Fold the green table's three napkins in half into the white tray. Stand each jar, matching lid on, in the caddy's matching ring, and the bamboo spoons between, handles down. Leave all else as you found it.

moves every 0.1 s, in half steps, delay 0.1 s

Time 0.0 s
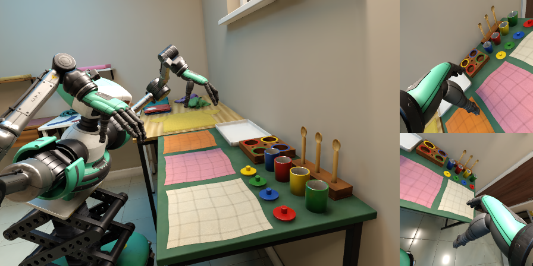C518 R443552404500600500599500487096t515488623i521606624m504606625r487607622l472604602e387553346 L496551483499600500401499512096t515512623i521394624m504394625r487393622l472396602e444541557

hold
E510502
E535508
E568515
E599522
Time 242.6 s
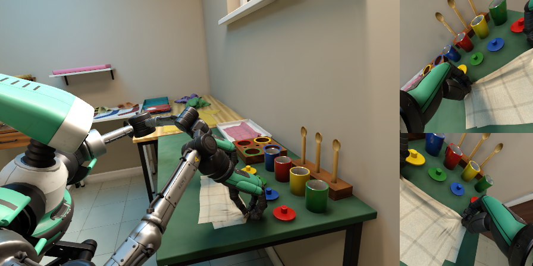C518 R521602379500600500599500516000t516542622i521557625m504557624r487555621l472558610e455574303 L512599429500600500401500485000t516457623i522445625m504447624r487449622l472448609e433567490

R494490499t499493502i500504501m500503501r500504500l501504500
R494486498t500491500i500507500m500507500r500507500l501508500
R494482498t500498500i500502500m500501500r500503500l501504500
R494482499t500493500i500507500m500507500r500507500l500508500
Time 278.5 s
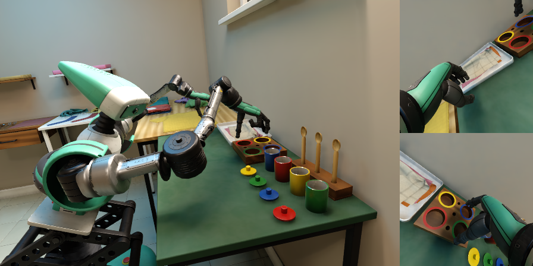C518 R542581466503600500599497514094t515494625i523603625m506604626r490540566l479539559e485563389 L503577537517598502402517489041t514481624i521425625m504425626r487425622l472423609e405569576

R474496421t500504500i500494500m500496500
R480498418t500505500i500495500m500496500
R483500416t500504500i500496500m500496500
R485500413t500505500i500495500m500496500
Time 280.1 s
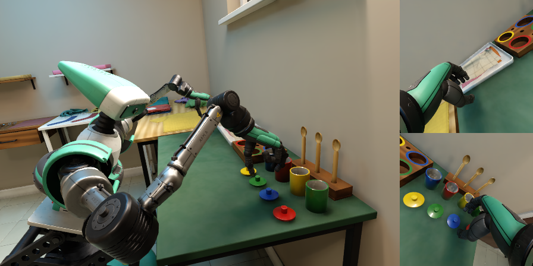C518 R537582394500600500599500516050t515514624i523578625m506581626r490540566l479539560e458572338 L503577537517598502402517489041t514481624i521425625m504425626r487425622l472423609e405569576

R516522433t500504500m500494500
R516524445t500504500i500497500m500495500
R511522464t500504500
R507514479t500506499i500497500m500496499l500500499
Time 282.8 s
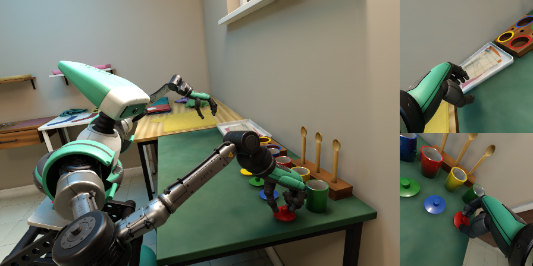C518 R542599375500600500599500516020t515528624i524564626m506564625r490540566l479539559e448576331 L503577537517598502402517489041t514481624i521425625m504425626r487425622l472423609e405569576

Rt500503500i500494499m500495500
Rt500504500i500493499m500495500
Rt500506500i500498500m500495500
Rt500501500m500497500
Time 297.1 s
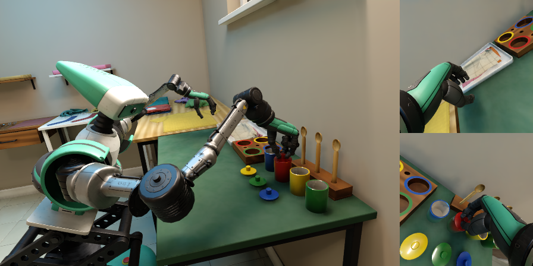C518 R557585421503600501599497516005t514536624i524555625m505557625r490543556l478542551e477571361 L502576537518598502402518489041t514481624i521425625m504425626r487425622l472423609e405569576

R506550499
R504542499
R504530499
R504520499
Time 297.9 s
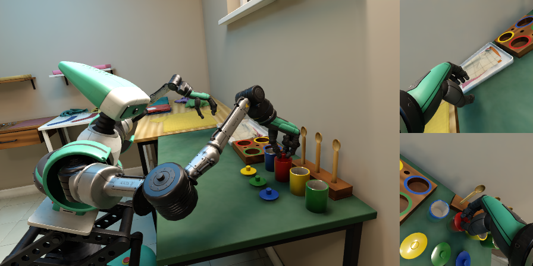C518 R557585421500600500599500516005t514535624i524554625m505557625r490543556l478542551e478571362 L503576537517598502402518489041t514481624i521425625m504425626r487425622l472423609e405569577

R500496500
hold
hold
hold
hold
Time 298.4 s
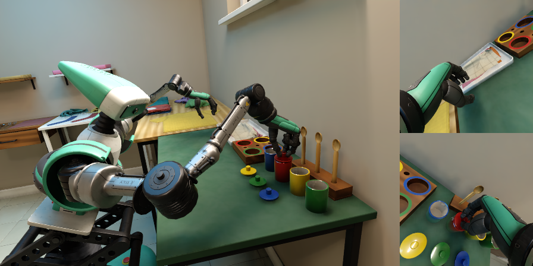C518 R558583420500600500599500516005t514535624i524555625m505557626r490543556l478542551e478570362 L503576537518598502402518489041t514481624i521425625m504425626r487425622l472423609e405569576

hold
hold
R500504500
R500506500
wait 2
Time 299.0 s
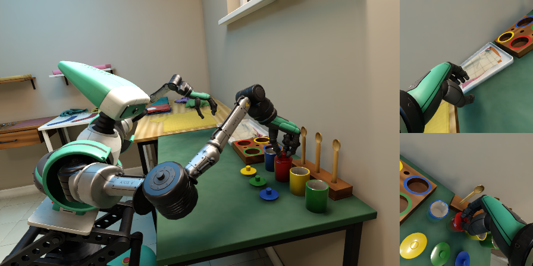C518 R558584420500600500599500516005t514535624i524555625m505557626r490543556l478542551e478570362 L503576537517598502402518489041t514481624i521425625m504425626r487425622l472423609e405569576

hold
R500504500
R500506500t502515495i498493497m500491496
Rt501505499i499498499m500497499
Rt500499500i500501500m500501500
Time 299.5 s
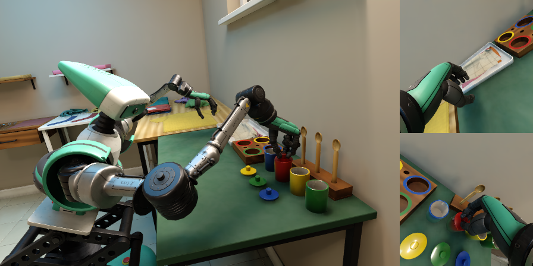C518 R558585420500600500599500516006t515535624i524555625m505557625r490543556l478542551e478571362 L503576537517598502402518489041t514481624i521425625m504425626r487425622l472423609e405569576

Rt500499500i500501500m500502500
Rt500499500i500502500m500502500
Rt500498500i500502500m500503500
Rt500497500i500504500m500504501
Rm500505501
Rt500499500i500503500
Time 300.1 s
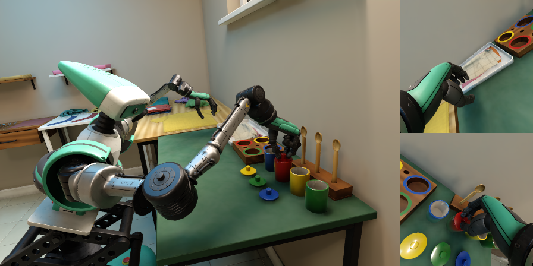C518 R558585420500600500599500516012t514532624i524558625m505560625r490543556l478542551e478571362 L503576537517598502402517489041t514481624i521425625m504425626r487425622l472423609e405569576

Rt500501500i500501500
Rt500499500i500502500m500505501r500499501l500500501
R498498500t500497500i500505500m500507500r500498504l501498503
R498496500t500498500i500503500m501506500r500499503l501497503
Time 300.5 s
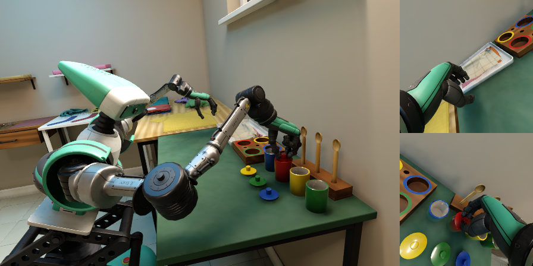C518 R558585420500600500599500516017t514531624i524562625m505564625r490543556l478542551e478571362 L503576537517598502402517489041t514481624i521425625m504425626r487425622l472423609e405569576

R498496500t501494500i500507500m501508499r500498506l500499503e497492496
Rm501503500r500499505l500499502
R498498498i500505500m500501500r500500504l500500502
Rt500498500r500500503
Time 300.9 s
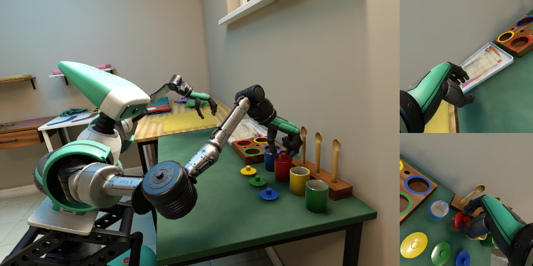C518 R557584421500600500599500516030t515525624i524569625m506571625r490540563l478539555e478570362 L503576537517598502402517489041t514481624i521425625m504425626r487425622l472423609e405569576

Rm500499500l500500502
Rt500497500i500502500m500502500r500500502
Rt500492500i500508500m500507500r500500502
Rt500487500i500513500m500513500l501500502
Rt500485500i500515500m500514500
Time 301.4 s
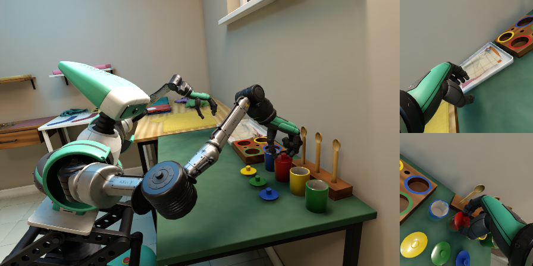C518 R557584420500600500599500516036t515521624i524572625m506573625r490541566l478539557e478570361 L503576537517598502402517489041t514481624i521425625m504425626r487425622l472423609e405569576

hold
Rm500505500l500500501
hold
hold
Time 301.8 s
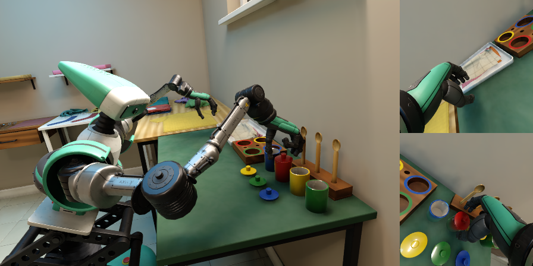C518 R557584420500600500599500516065t515507624i524587625m506587625r490541567l479539559e478570362 L503577537517598502402517489041t514481624i521425625m504425626r487425622l472423609e405569576

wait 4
R498496500
hold
hold
hold
R500500500
R500504500
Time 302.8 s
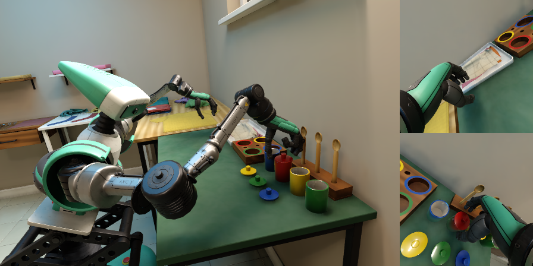C518 R557584420500600500599500516065t515507624i524587625m506587625r490541567l479539559e477569362 L503577537517598502402517489041t514481624i521425625m504425626r487425622l472423609e405569576

R500508500
R500512500
R500512500
R498512500
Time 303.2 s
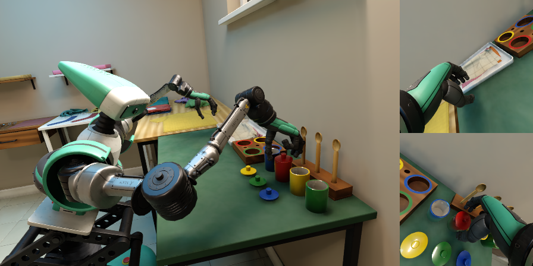C518 R557586421500600500599500516065t515507624i524587625m506587625r490541567l479539559e477570361 L503577537517598502402517489041t514481624i521425625m504425626r487425622l472423609e405569576

R498510498
R500510498
R500510500
R500512500
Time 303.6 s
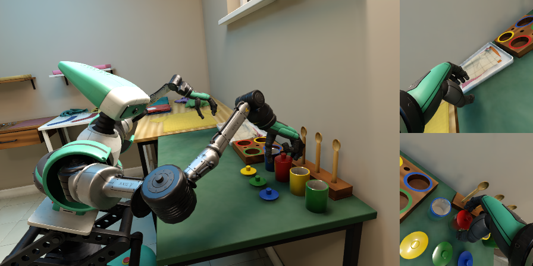C518 R557588420500600500599500516065t515507624i524587625m506587625r490541567l479539559e477571361 L503577537517598502402517489041t514481624i521425625m504425626r487425622l472423609e405569576

R500512500
R500510500
R498506500
R498504500
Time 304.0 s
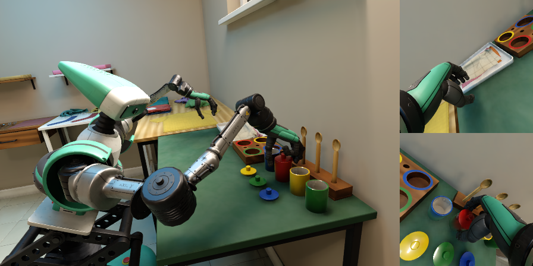C518 R557591420500600500599500516065t515507624i524587625m506587625r490541567l479539559e477572360 L503577537517598502402517489041t514481624i521425625m504425626r487425622l472423609e405569576

hold
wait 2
Rt500505500i500496500m500496500
Rt500506500i500495500m500495500
Ri500495500m500495500
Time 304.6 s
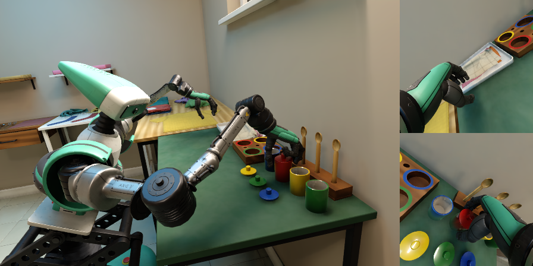C518 R557591420500600500599500516064t515507624i524587625m506586625r490541567l479539559e477573360 L503577537517598502402517489041t514481624i521425625m504425626r487425622l472423609e405569576

Rt500505500i500495500m500495500
Rt500504500i500495500m500495500
Rt500504500i500495500m500495500
Rt500504500i500495500m500499500
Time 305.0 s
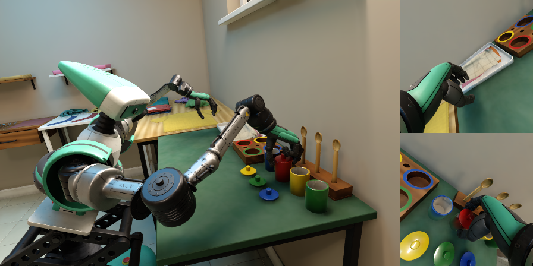C518 R557591421500600500599500516051t515514624i524580625m506580625r490541567l479539559e477573360 L503577537517598502402517489041t514481624i521425625m504425626r487425622l472423609e405569576

Rt500499500i500495500m500501500
Rt500502500i500499500m500498500
Rt501510499i499496500m500494499r500500498l500500499
Rt501519497i499493499m500490498r500500497l501500497
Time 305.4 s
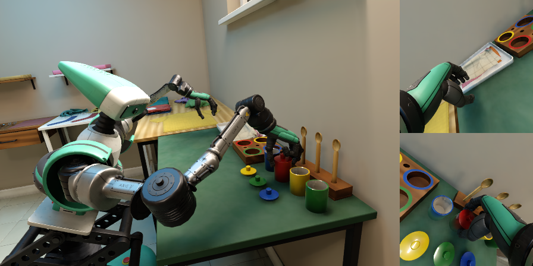C518 R557591421500600500599500516048t515514625i524576626m506579626r490541567l479539559e477573360 L503577537517598502402517489041t514481624i521425625m504425626r487425622l472423609e405569576

Rt502521496i499491498m500490497
Rt501521496i499489498m500489497r500500497
Rt501521496i499489498m500488497r500500497l501500498
Rl501500498
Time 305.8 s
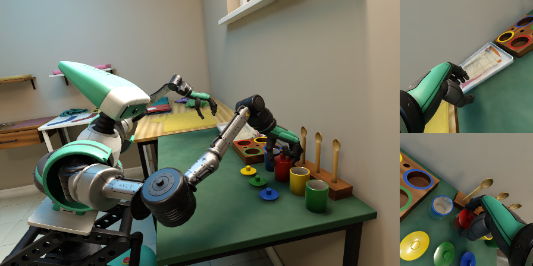C518 R557591421500600500599500516044t515517624i524576625m506577625r490541563l479539557e477573360 L503577537517598502402517489041t514481624i521425625m504425626r487425622l472423609e405569576

Rr500500497l500500498
Rr500500497l500500498
R500496500
R500488500r500501497l500501498
R498476500
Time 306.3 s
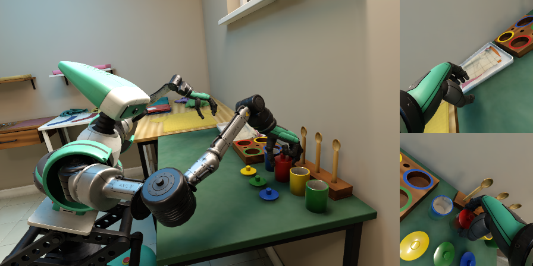C518 R557591421500600500599500516044t515517624i524575625m506577625r490540559l479539554e477573360 L503577537517598502402517489041t514481624i521425625m504425626r487425622l472423609e405569576

R496460501
R494444503
R491430507r499501499l500501499
R484430517
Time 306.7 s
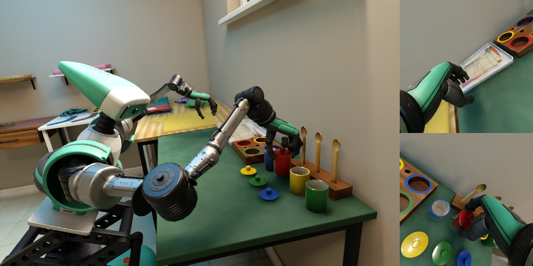C518 R557584421500600500599500516044t515516624i524575625m506577625r490541557l479540552e478570362 L503577537517598502402517489041t514481624i521425625m504425626r487425622l472423609e405569576

R480446527e505468519
R477466538r500501499l500501499
R475482550
R473488563
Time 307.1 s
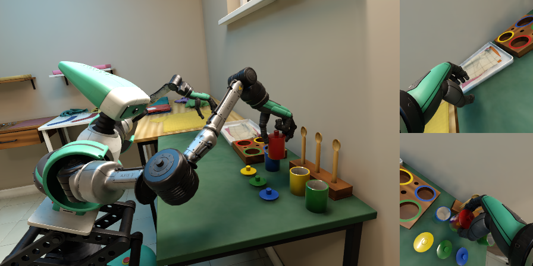C518 R553572426500600500599500516044t515516624i524575625m506577625r490542557l478541551e479564366 L503577537517598502402517489041t514481624i521425625m504425626r487425622l472423609e405569576

R472492571
R473496573
R476500570
R480502568
